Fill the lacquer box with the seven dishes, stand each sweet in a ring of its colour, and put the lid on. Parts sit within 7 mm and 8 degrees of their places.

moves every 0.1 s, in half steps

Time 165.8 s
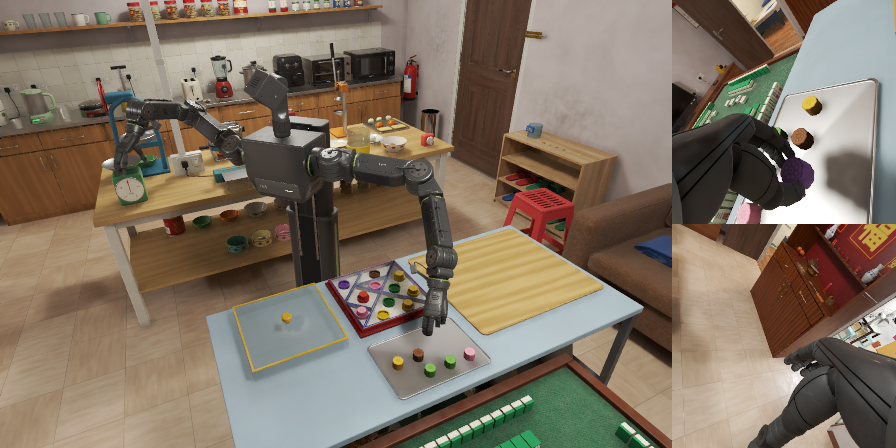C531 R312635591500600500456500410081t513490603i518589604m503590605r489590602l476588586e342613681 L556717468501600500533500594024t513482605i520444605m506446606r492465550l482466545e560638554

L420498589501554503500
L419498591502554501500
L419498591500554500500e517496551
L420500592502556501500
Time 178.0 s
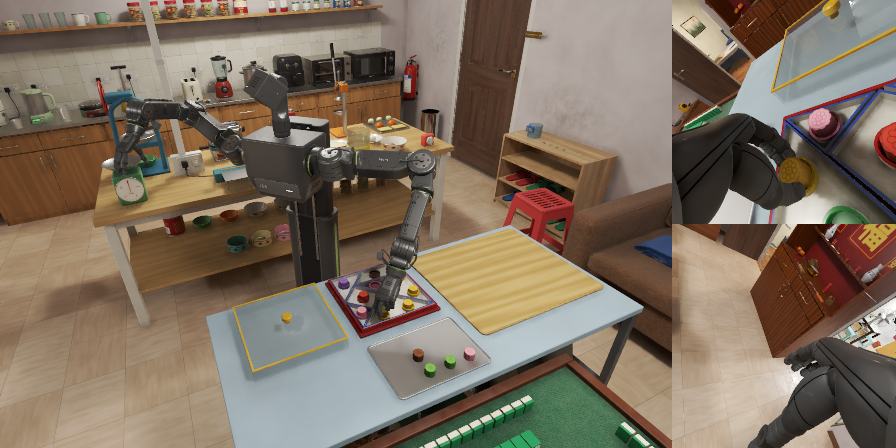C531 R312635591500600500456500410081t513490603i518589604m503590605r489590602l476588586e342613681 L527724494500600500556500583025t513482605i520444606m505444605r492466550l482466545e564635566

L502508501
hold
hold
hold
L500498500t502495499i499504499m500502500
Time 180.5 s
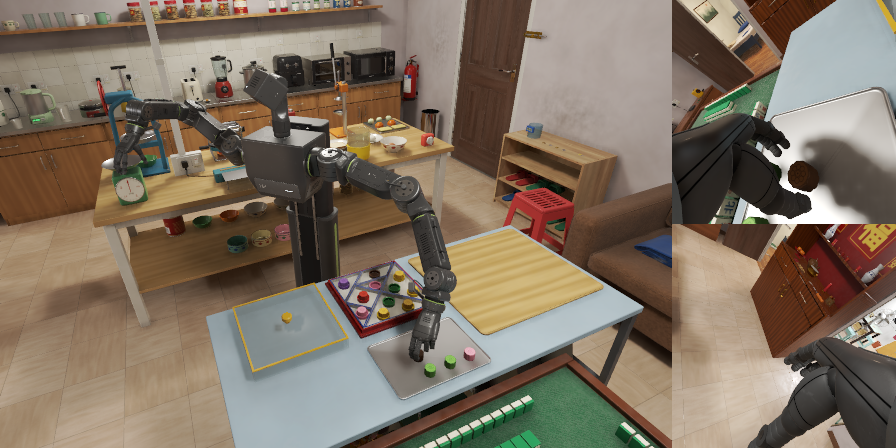C531 R312635591500600500456500410081t513490603i518589604m503590605r489590602l476588586e342613681 L548723453499600500549500587052t512493605i520428605m505429605r492466555l482467550e548645535

hold
L499500502
hold
L499500502i500503500m500503500
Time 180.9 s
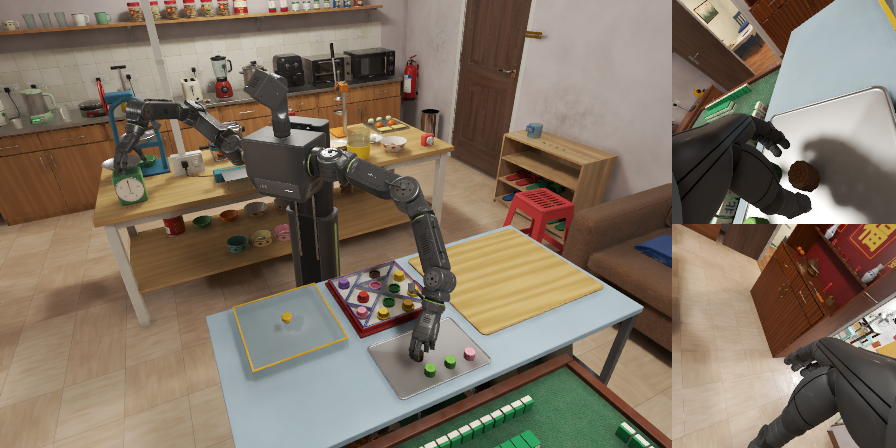C531 R312635591500600500456500410081t513490603i518589604m503590605r489590602l476588586e342613681 L548723453500600500549500587052t512493605i520428605m505429605r492466555l482467550e548645535

L501506503t500497500i500505500m500505500
L500514504i500505500m500505500
L500522504t500497500i500505500m500505500
L499524502t500497500i500505500m500505500
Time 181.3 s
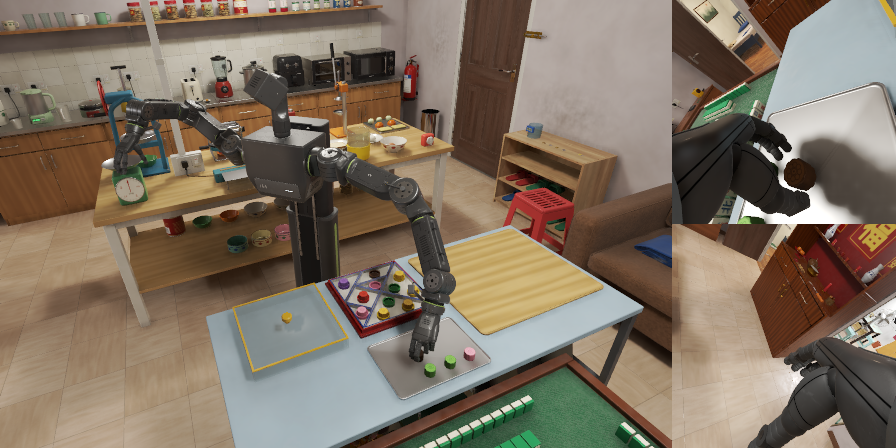C531 R312635591500600500456500410081t513490603i518589604m503590605r489590602l476588586e342613681 L548726453500600500549500587043t513490605i520434605m505435605r492466555l482467550e547646535

L499518502t500497500i500505500m500505500
L499510502t500497500i500505500m500505500
Lt500496500i500505500m500505500
Lt500495500i500505500m500505500
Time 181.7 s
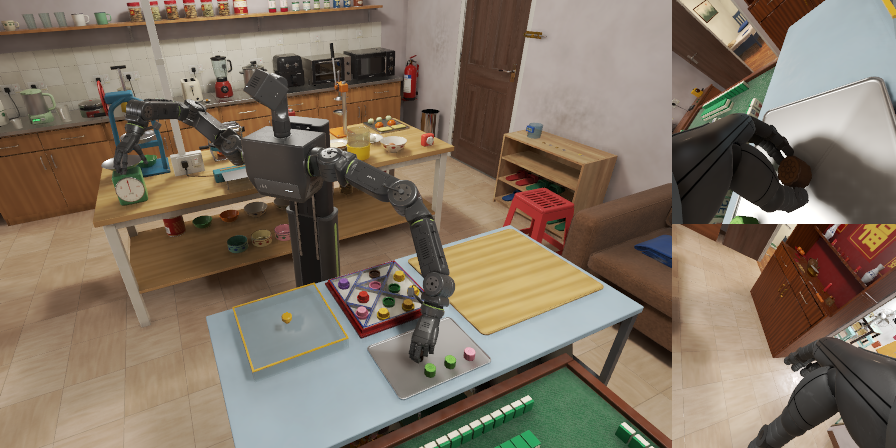C531 R312635591500600500456500410081t513490603i518589604m503590605r489590602l476588586e342613681 L548728453500600500549500587033t513486605i520440605m505441605r492466555l482467550e547647534

Lt500494500i500505500m500505500
Lt500494500i500505500m500505500
Lt500494500i500505500m500505500
Lt500497499i499501499m500501499
Lt500493498i499502499m500503498r500500499
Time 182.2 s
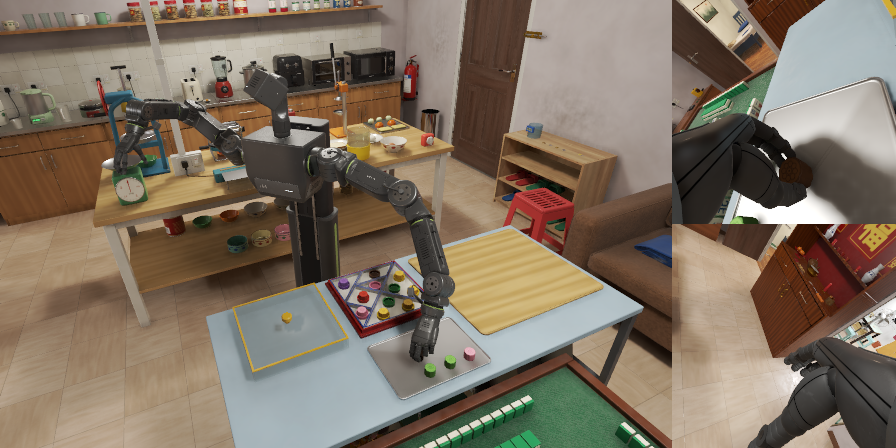C531 R312635591500600500456500410081t513490603i518589604m503590605r489590602l476588586e342613681 L548728453500600500549500587025t513483605i520445606m505445606r492466555l482467550e547647534

Lt500491498i499502499r500500497l500500498
L501498503i500503500
Lt500493499m500504499l500500498
L501496503r500500498l500500498
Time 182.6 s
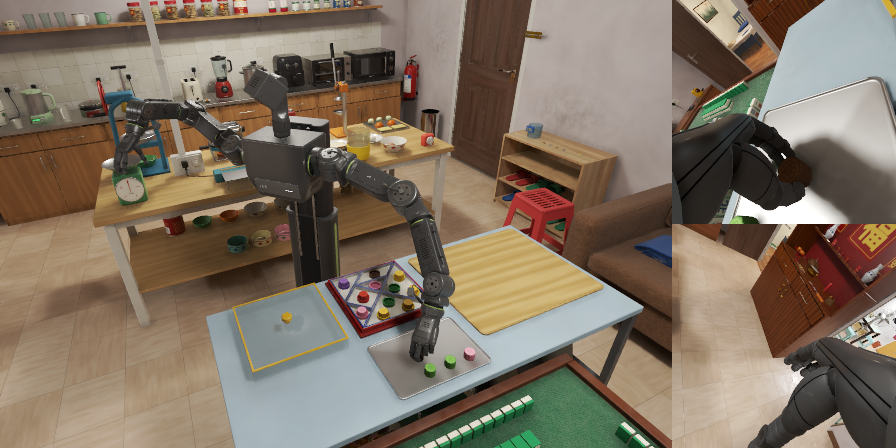C531 R312635591500600500456500410081t513490603i518589604m503590605r489590602l476588586e342613681 L548728453500600500549500587024t512481605i520444606m505445605r492466553l482467548e547647534

hold
hold
Lt501493499i499504499r499499498l500499499
hold
hold
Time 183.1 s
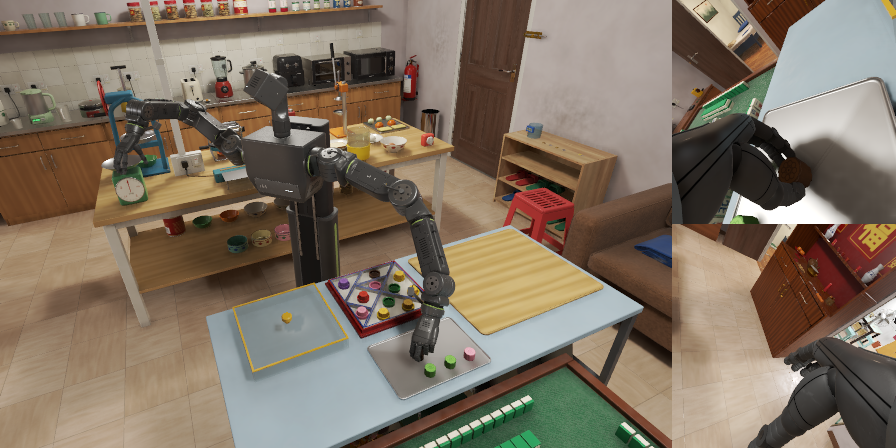C531 R312635591500600500456500410081t513490603i518589604m503590605r489590602l476588586e342613681 L548728453500600500549500587024t513482605i520445606m505445605r491465550l482466546e547647534

L501492503
L501484503
L501464503e516488520
L500446504
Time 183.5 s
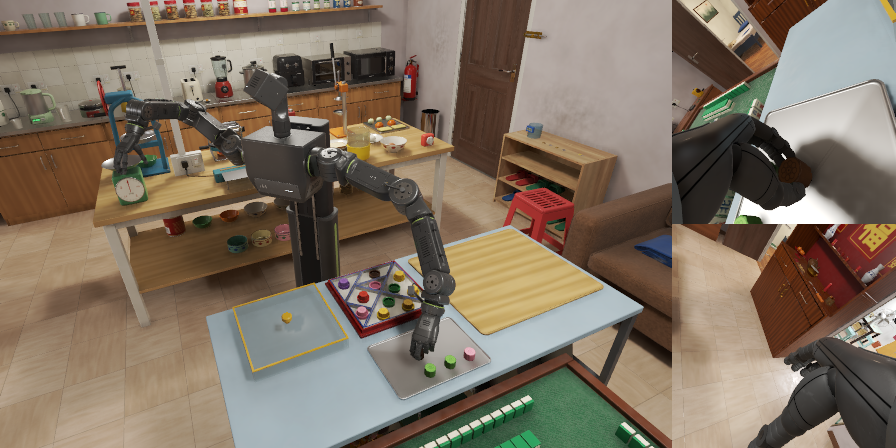C531 R312635591500600500456500410081t513490603i518589604m503590605r489590602l476588586e342613681 L548726453500600500549500587024t513482605i520445606m505445605r491465550l482466545e548646535

L497442508
L496446517500504500500
L489464543500510500500
L484480570500516500500
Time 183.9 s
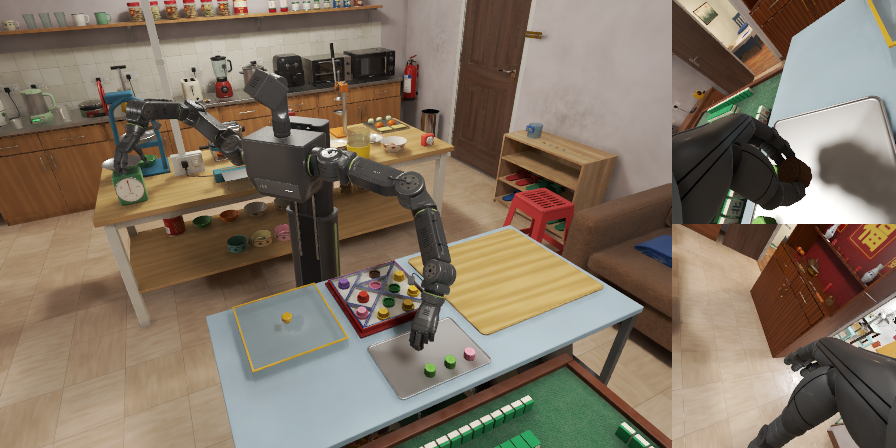C531 R312635591500600500456500410081t513490603i518589604m503590605r489590602l476588586e342613681 L548718455500600500550500587024t513482605i520445606m505445605r491465550l482466545e552642540

L476490601500524500500
L470494621500528500500
L467496633502532501500
L466498639502534501500
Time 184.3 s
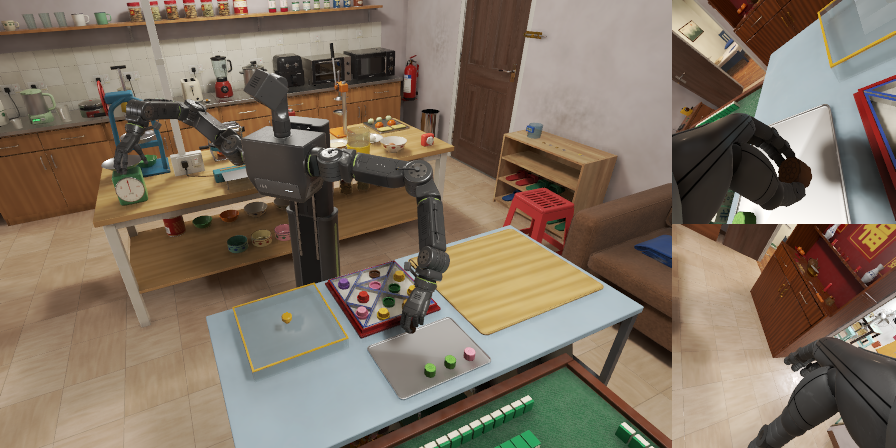C531 R312635591500600500456500410081t513490603i518589604m503590605r489590602l476588586e342613681 L544717471501600499561500579024t513482605i520445606m505445605r491465550l482466545e560638554

L465500641502534501500
L465500641501534503500
L465500641501534503500
L465500641501534503500
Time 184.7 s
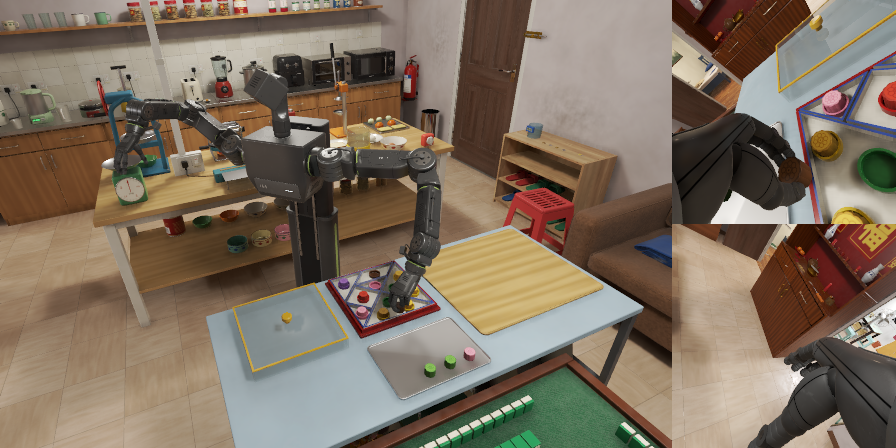C531 R312635591500600500456500410081t513490603i518589604m503590605r489590602l476588586e342613681 L538717493501600499574500567024t513482605i520445606m505445605r491465550l482466545e565634569

L467500642502534501500
L465500641502534501500
L465500641502534501500
L466500639502534501500
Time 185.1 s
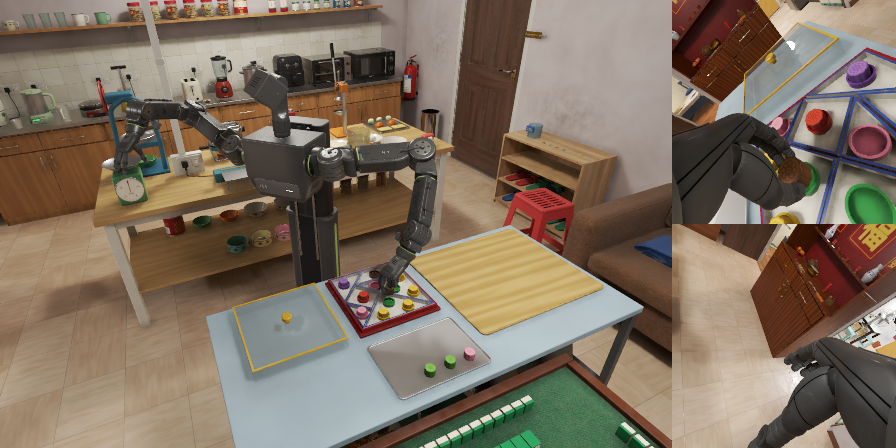C531 R312635591500600500456500410081t513490603i518589604m503590605r489590602l476588586e342613681 L533717515501600499585500552024t513482605i520445606m505445605r491465550l482466545e566630583

L466500639502534501500
L467500638502534501500
L468502629503530502500
L470506614503528502500
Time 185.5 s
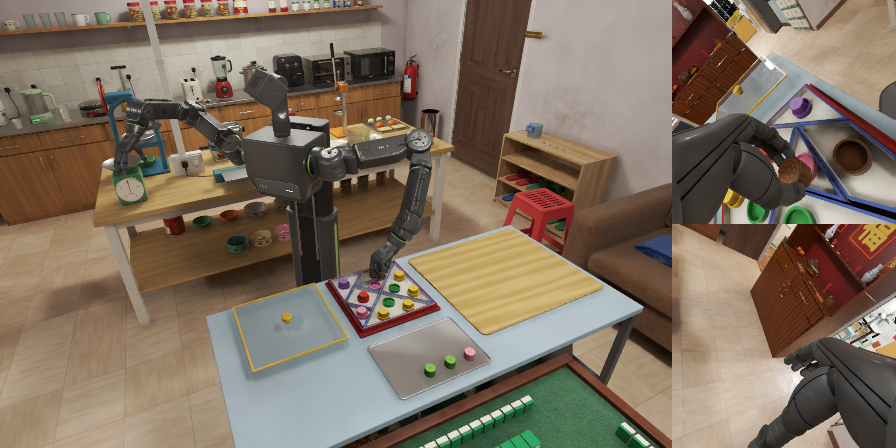C531 R312635591500600500456500410081t513490603i518589604m503590605r489590602l476588586e342613681 L527717536501600499593500537024t513482605i520445606m505445605r491465550l482466545e565626597

L480514584502520501500
L486520555502514501500
L495520527
L497516512
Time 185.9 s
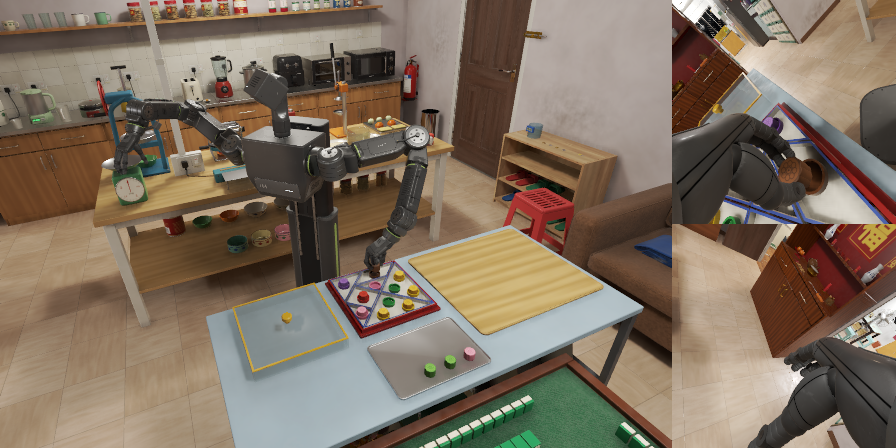C531 R312635592500600500456500410081t513490603i518589604m503590605r489590602l476588586e342613681 L524719547500600499596500528024t513482605i520445606m505445605r491465550l482466545e563626603

hold
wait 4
L501500498
hold
hold
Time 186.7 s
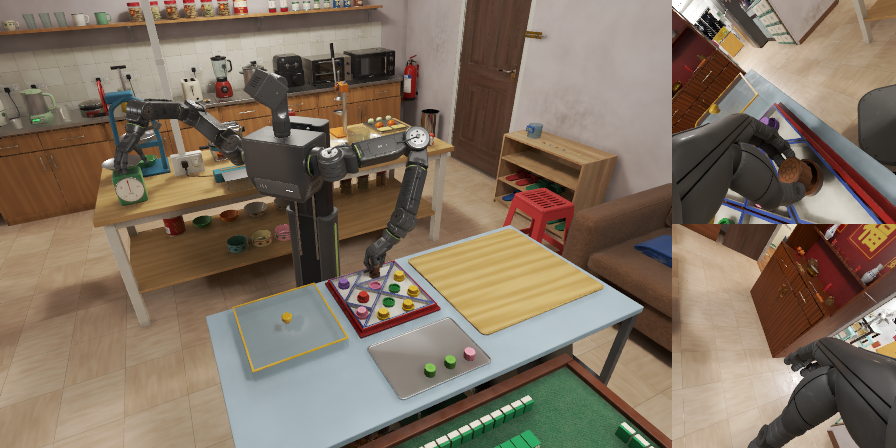C531 R312635591500600500456500410081t513490603i518589604m503590605r489590602l476588586e342613681 L524720547500600500596500528024t513482605i520445606m505445605r491465550l482466545e564626602

L498504496
L495508497
L495514497
L498520499
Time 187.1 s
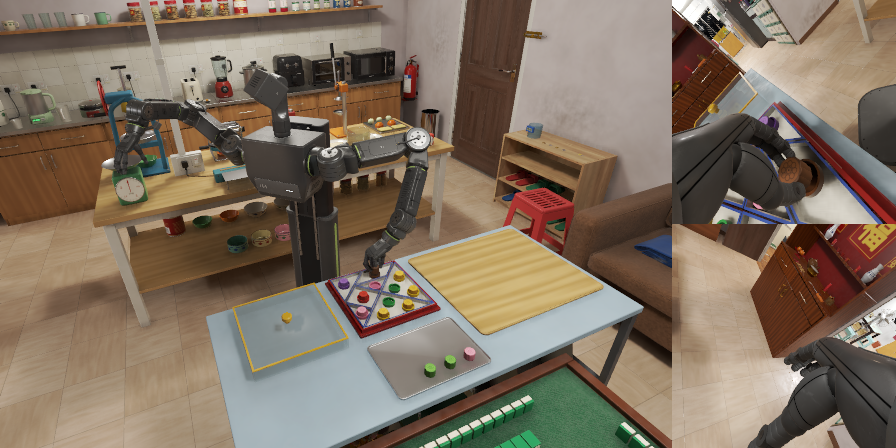C531 R312635591500600500456500410081t513490603i518589604m503590605r489590602l476588586e342613681 L524722547500600500596500528024t513482605i520445606m505445605r491465550l482466545e564627601

L500524500
L500524500
L500516500
hold
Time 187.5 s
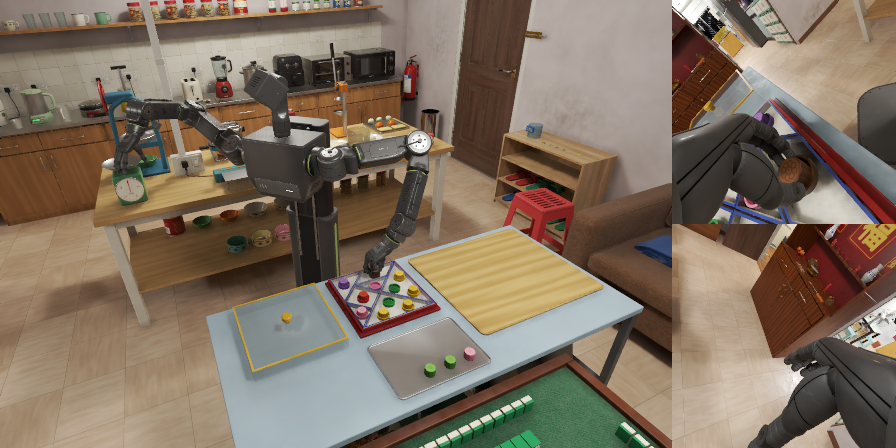C531 R312635591500600500456500410081t513490603i518589604m503590605r489590602l476588586e342613681 L524725547500600500596500528024t513482605i520445606m505445605r491465550l482466545e565629599

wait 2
Lt501495499i500503499m500502499
L500498500t500498500i500501500m500501500
Lt500501500i500499500m500499500
Lt500501500i500498500m500499500
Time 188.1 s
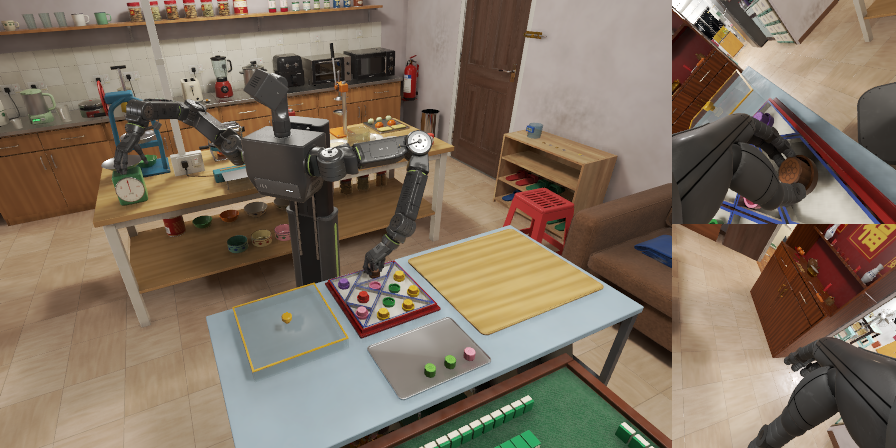C531 R312635591500600500456500410081t513490603i518589604m503590605r489590602l476588586e342613681 L524725547500600500596500528025t513483605i520444606m505444606r491465550l482466545e565629599

L500494500t500502500i500498500m500498500
L501486498t500502500i500497500m500497500
L508474495500498500500t500505500i500493500m500493500r500500501l500500501
L518466490500494500500t500509500i500488500m500488500r500501502l500501502
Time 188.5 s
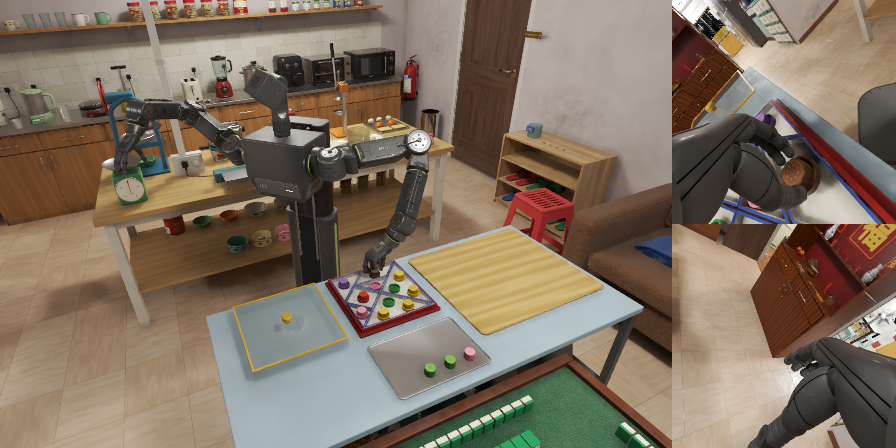C531 R312635591500600500456500410081t513490603i518589604m503590605r489590602l476588586e342613681 L524723546500600500596500528032t512485605i520440606m505440606r491465550l482466546e564628600

L543470477500484500500t500509500i500488500m500488500r500502503
L571480460500474500500t500505500r500501503l501501502
L595490440500462500500l501501502
L612496424500454500500r500500502l500500501
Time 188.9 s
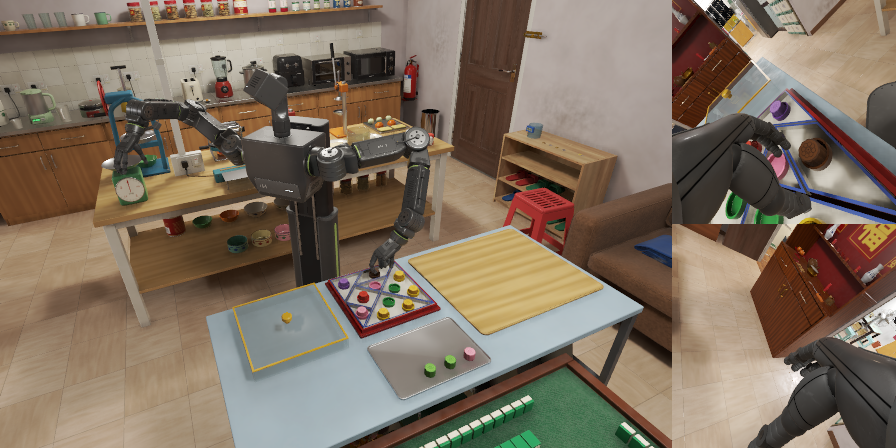C531 R312635592500600500456500410081t513490603i518589604m503590605r489590602l476588586e342613681 L533719542500600500592500538052t512493605i520429606m505429606r491467554l482467548e564628603

L615498412500448500500l500500501
L613500408500446500500l500500501
L604500403498446499500
L596500397499446497500r500499501
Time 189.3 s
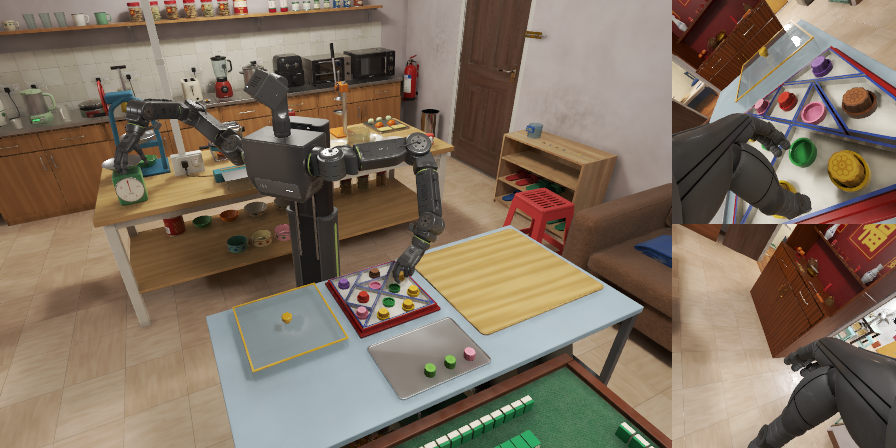C531 R312635591500600500456500410081t513490603i518589604m503590605r489590602l476588586e342613681 L550719528499600501578500562052t512493605i520428606m505429606r491467555l482467550e565633599

L586500394499446497500
L580500389499446497500e508508424
L570500386498444499500e505504413
L561500382498444499500
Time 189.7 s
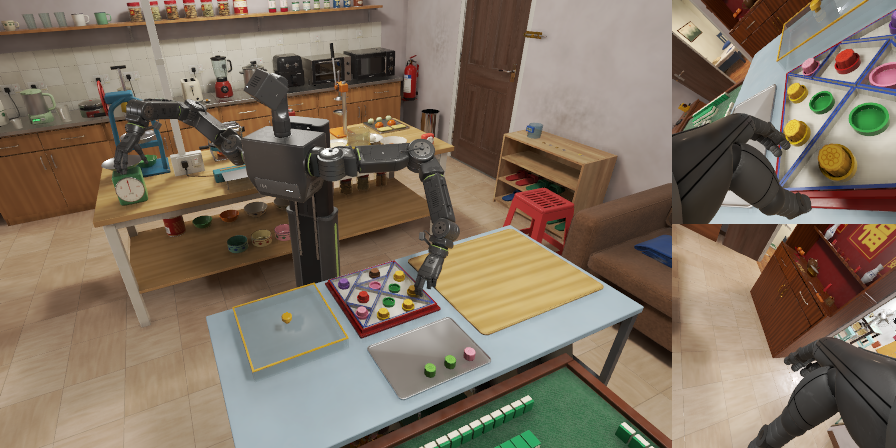C531 R312635591500600500456500410081t513490603i518589604m503590605r489590602l476588586e342612681 L564719511499600501557500582052t512493605i520428606m505429606r491466556l482467550e566635588

L549500377498444499500
L540500374499446497500
L531500368499446497500
L524500366499446497500
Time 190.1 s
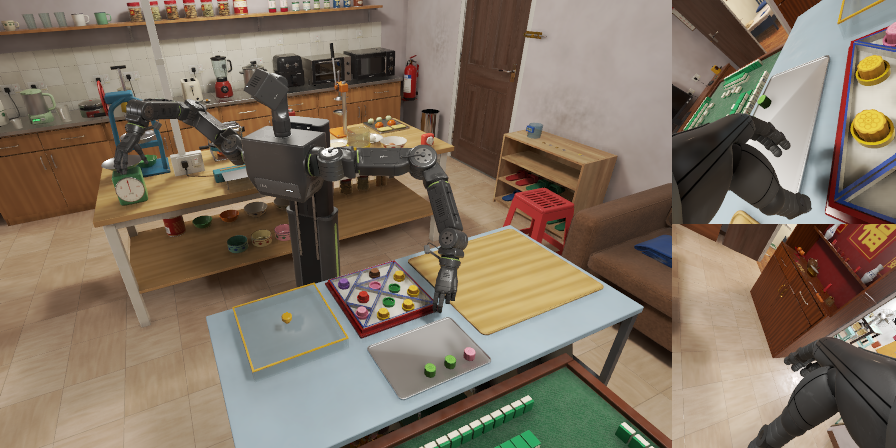C531 R312635591500600500456500410081t513490603i518589604m503590605r489590602l476588586e342612681 L571719492499600501531499595052t512493605i520428606m505429606r491466556l482467550e565634573

L514500362499446497500
L502502359498446499500
L492506355498446499500
L485510353498446499500
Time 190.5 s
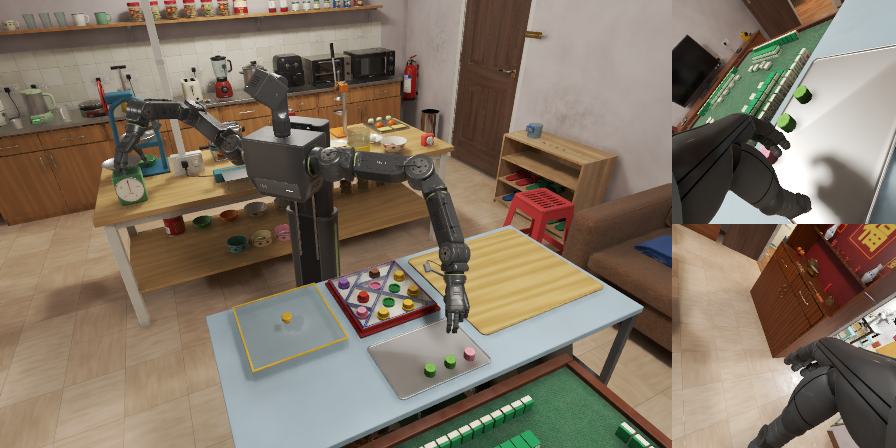C531 R312635591500600500456500410081t513490603i518589604m503590605r489590602l476588586e342612681 L573719470499600501502499600052t512493605i520428606m505429606r491466556l482467550e560636554

L479518361498450499500
L478524375497454498500
L481524407497466498500
L485518438497478498500
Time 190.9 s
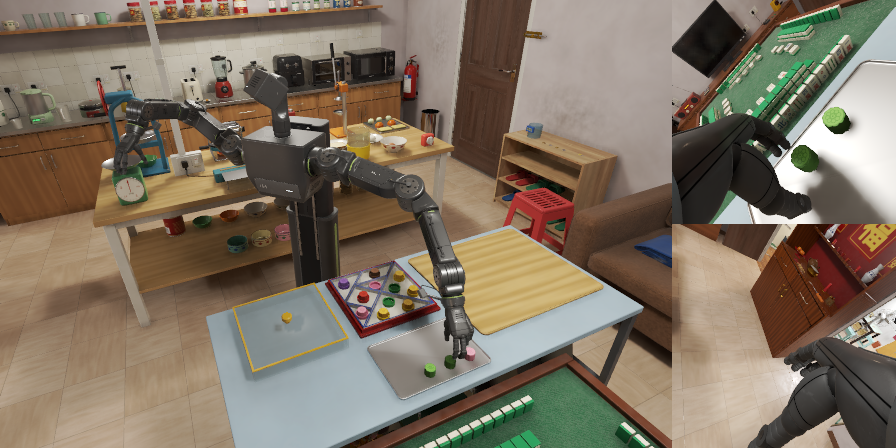C531 R312635591500600500456500410081t513490603i518589604m503590605r489590602l476588586e342612681 L570722450499600501478499597052t512493605i520428606m505429606r491466556l482467550e550647538

hold
L496504488498494499500
hold
hold
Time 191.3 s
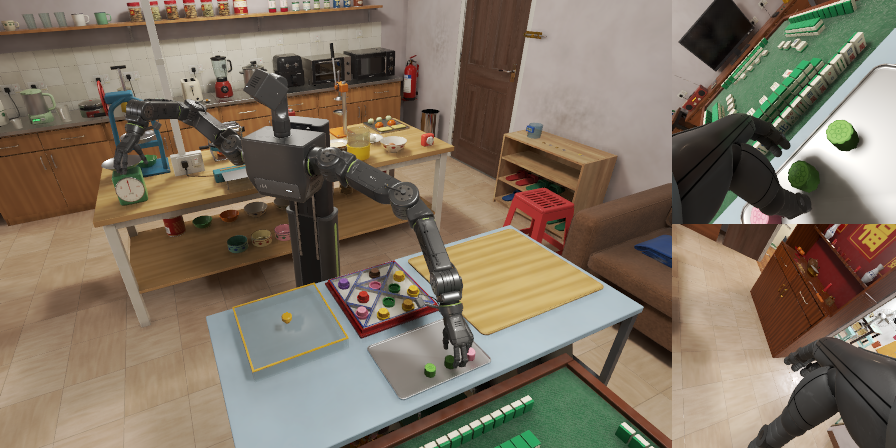C531 R312635591500600500456500410081t513490603i518589604m503590605r489590602l476588586e342612681 L569723446499600500473500596052t512493605i520428606m505429606r491466556l482467550e547649534

hold
hold
L499506502t500496500i500504500m500505500
L499512502
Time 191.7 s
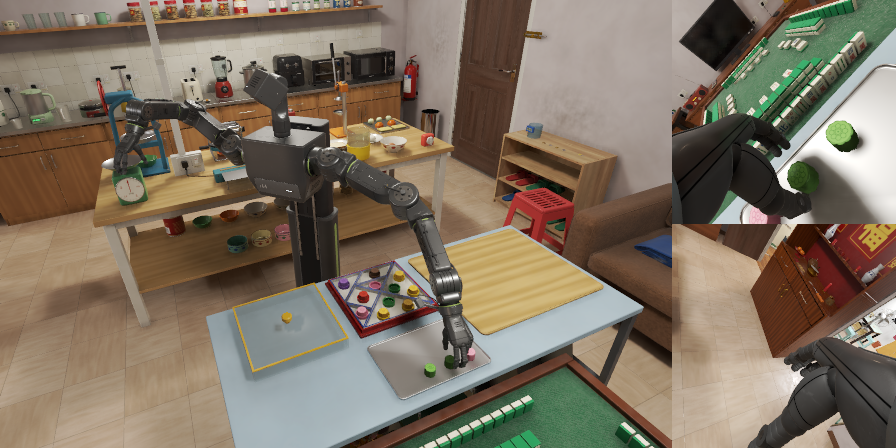C531 R312635591500600500456500410081t513490603i518589604m503590605r489590602l476588586e342612681 L569724446499600500472500596050t512493605i520429606m505429606r491466556l482467550e546650534

L499520502i500504500m500505500
L499522502t500496500i500505500m500506500
L499518502i500505500m500506500
Lt500496500i500506500m500506500
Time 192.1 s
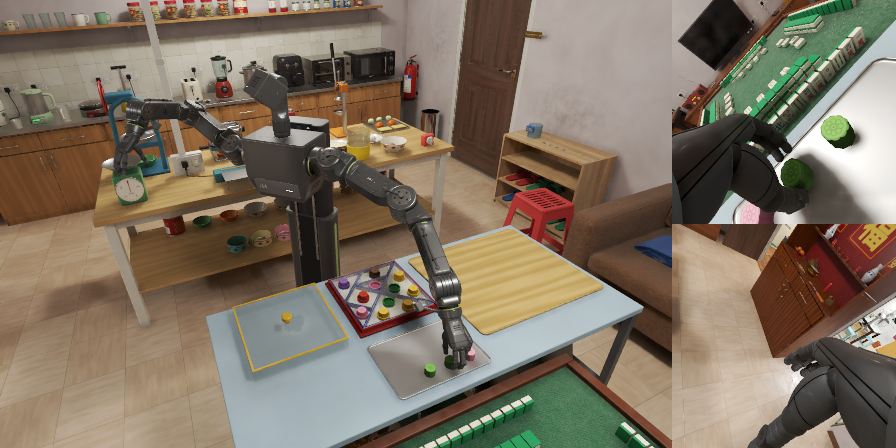C531 R312635591500600500456500410081t513490603i518589604m503590605r489590602l476588586e342612681 L569727446499600500472500596039t513488605i520435606m505437606r491466556l482467550e545652533

Lt500496500i500506500m500506500
L501498503t500496500i500507500m500506500
Lt500495500i500507500m500506500
L501498503t500495500i500507500m500506500
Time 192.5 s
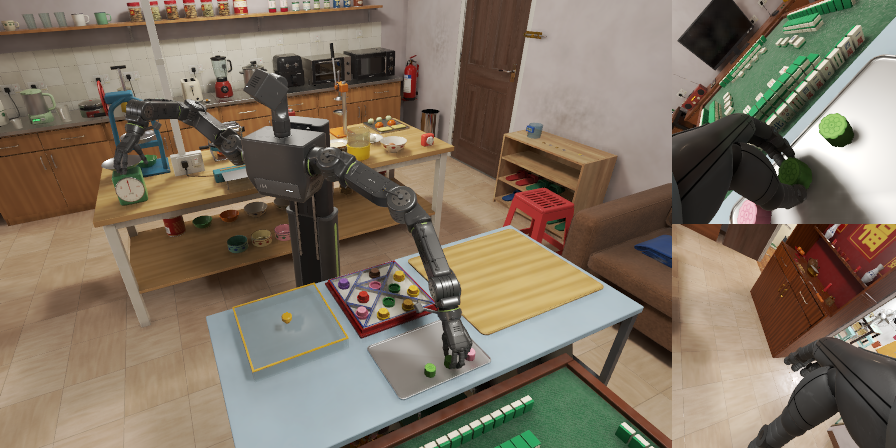C531 R312635591500600500456500410081t513490603i518589604m503590605r489590602l476588586e342612681 L569728446499600500472500596027t513484605i520443606m505444606r491466556l482467550e545652533

Lt500499500i500507500m500501500
Lt500495499i499503499m500502499
Lt500491498i499503498m500503498r500500498l500500499
Lt501492499i499501499l501500498
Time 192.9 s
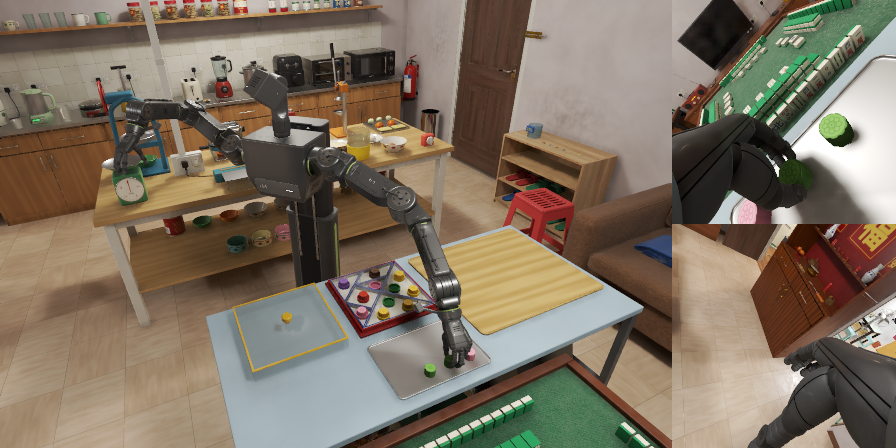C531 R312635591500600500456500410081t513490603i518589604m503590605r489590602l476588586e342612681 L569728446500600500472500596024t512483605i520446606m505446606r491466555l482467550e545652533

L501498503t501494499r500500497
L500496504i499503499l501499498
Lr500500498
hold
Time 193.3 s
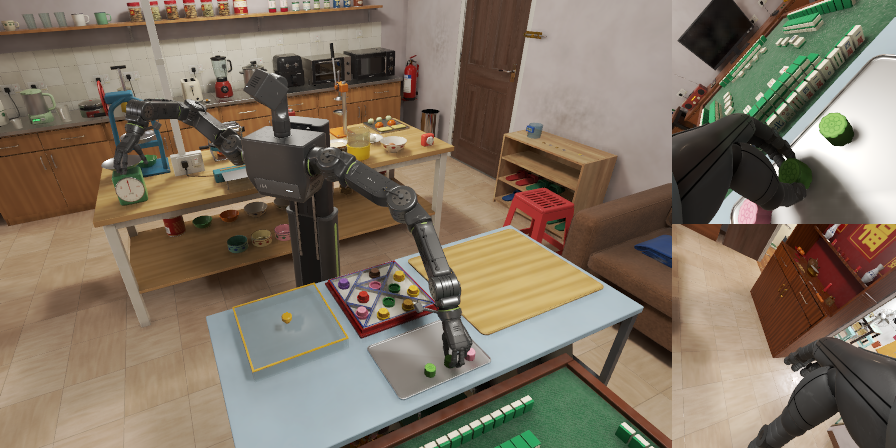C531 R312635591500600500456500410081t513490603i518589604m503590605r489590602l476588586e342612681 L569728446500600500472500596024t513483605i520445605m505446605r492466552l482467547e545652533

hold
hold
L499492502
L499482502
L501462503
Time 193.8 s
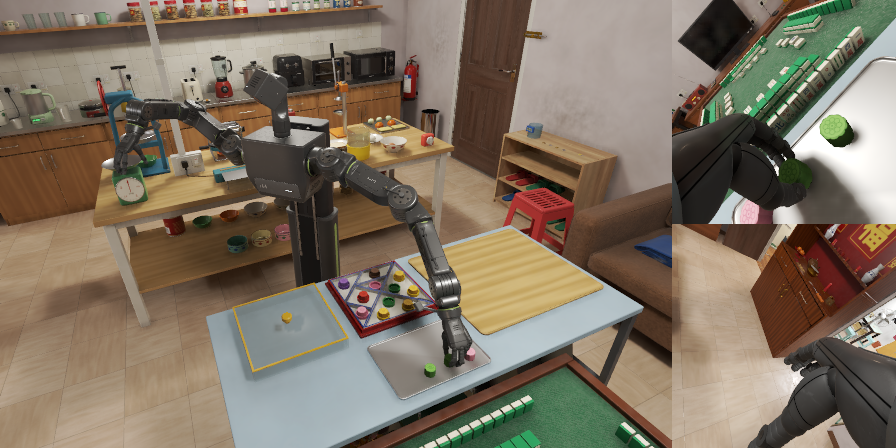C531 R312635591500600500456500410081t513490603i518589604m503590605r489590602l476588586e342612681 L569726446500600500472500596024t513483605i520446605m505446605r492466552l482466547e545651534

L501446503
L499442509500502500500
L494450517500506500500
L486466541500512500500t499494499r500499499l500500499
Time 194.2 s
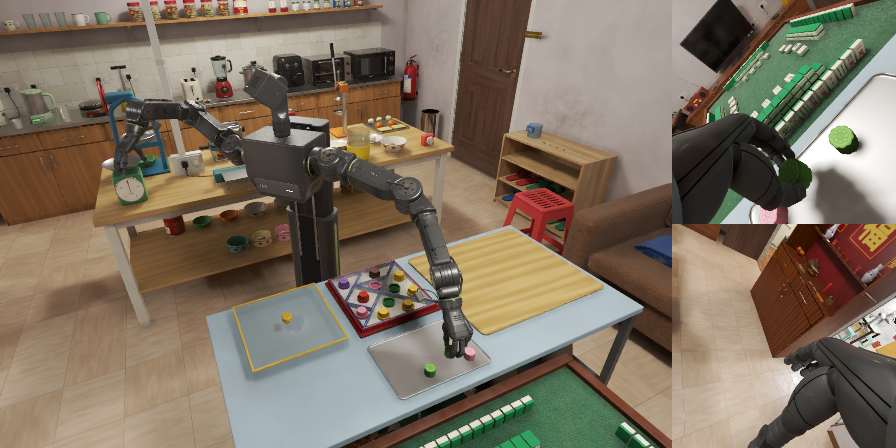C531 R312635591500600500456500410081t513490603i518589604m503590605r489590602l476588586e342612681 L569718448500600500474500597024t513483605i520446605m505446605r492466552l482466547e549646537

L478482569500518500500
L467492597500526500500t499493499r500499499
L459496621500532500500r500500499
L454496632500536500500r500500499e551440599
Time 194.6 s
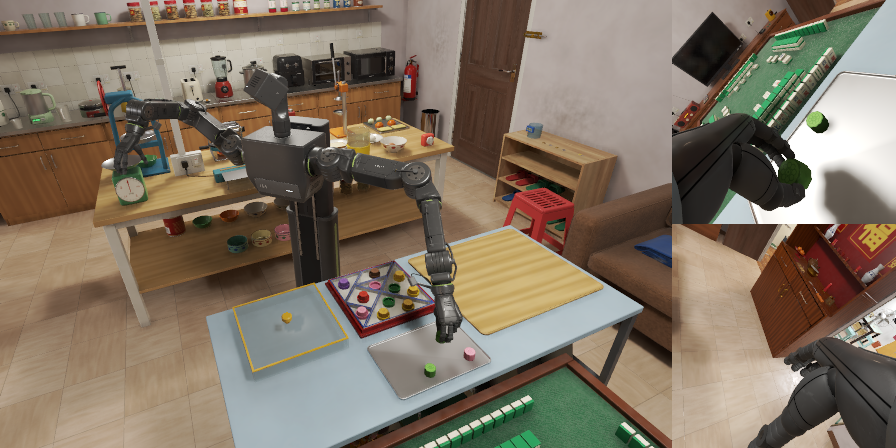C531 R312635591500600500456500410081t513490603i518589604m503590605r489590602l476588586e342612681 L564717461501600499487501599024t512482605i520446605m505446605r492465551l482466546e557639548

L451498637502538501500t501493498r500500499l500500499e543446601
L450498639501538503500e533448597
L450500639502538504500e525448592
L450500639502538501500e518450587
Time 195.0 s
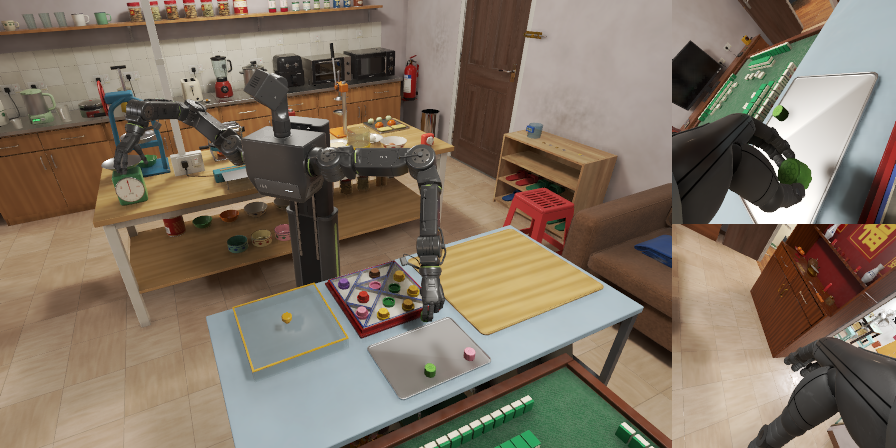C531 R312635591500600500456500410081t513490603i518589604m503590605r489590602l476588586e342613681 L556717482501600499507501600024t512482604i520445605m505446605r492465550l482466545e563630564

L449500636502538501500e513456584
L449500636502538501500e509462586
L449500636502538501500e507474594
L449500636502538501500e505488605
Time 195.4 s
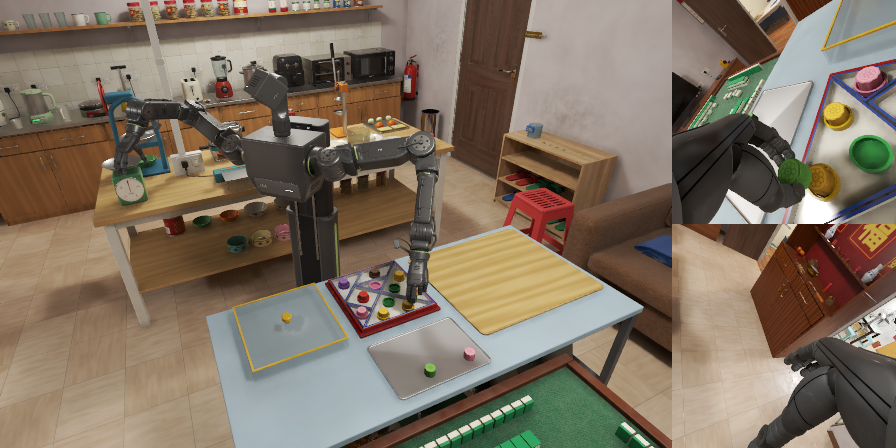C531 R312635591500600500456500410081t513490603i518589604m503590605r489590602l476588586e342612681 L549716503501600499527500596024t512482604i520445605m505446605r492465550l482466545e565623577

L450502634502538501500
L452504624501534503500
L456508610501530503500
L466514580501524503500
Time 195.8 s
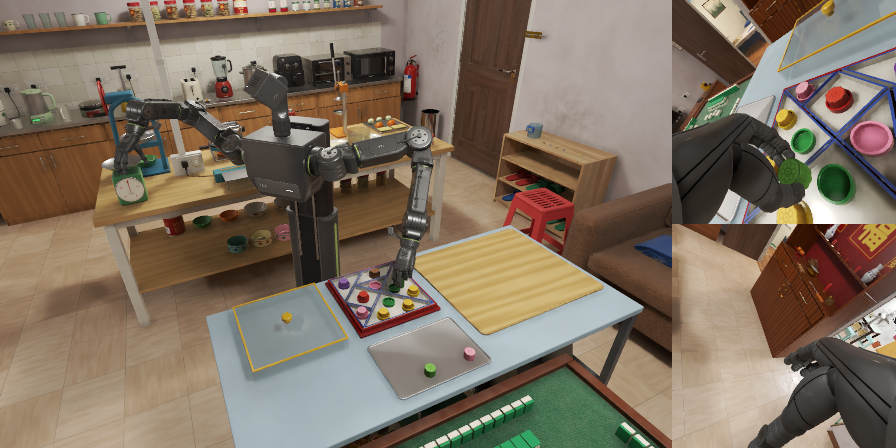C531 R312635592500600500456500410081t513490603i518589604m503590605r489590602l476588586e342612681 L542717522501600499544500590024t512482604i520445605m505446605r492465550l482466545e565624595

L478520553
L488520526
L495516511502504501500
hold
